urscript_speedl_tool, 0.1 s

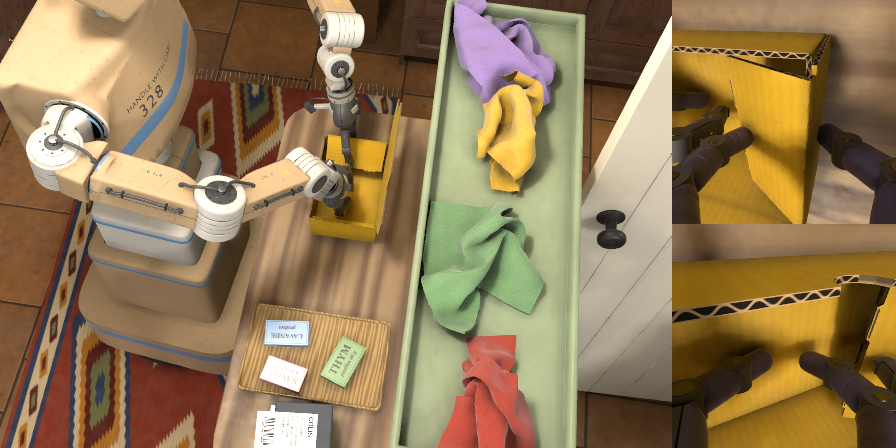R 44 1622 966, 28 88 39, 14 -44 89, 19, tips 0 -17 144, 0 19 146. L 53 1591 1057, 17 93 -32, 14 30 94, 46, tips 0 32 146, 0 -30 147. Base. Camera 1646, 1 88 48, 100 -1 0

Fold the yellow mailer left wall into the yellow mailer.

speedl(in_tool([0.000, 0.000, 0.000, 0.00, 0.00, 0.00]), a=5) # right
rq_move(162) # right
set_thumb([0.000, 0.000, 0.000]) # right
set_index([0.000, 0.000, 0.000]) # right
speedl(in_tool([0.000, 0.000, 0.000, 0.00, 0.00, 0.00]), a=5) # left
rq_move(168) # left
set_thumb([0.000, 0.000, 0.000]) # left
set_index([0.000, 0.000, 0.000]) # left
set_base([0.000, 0.000, 0.00])
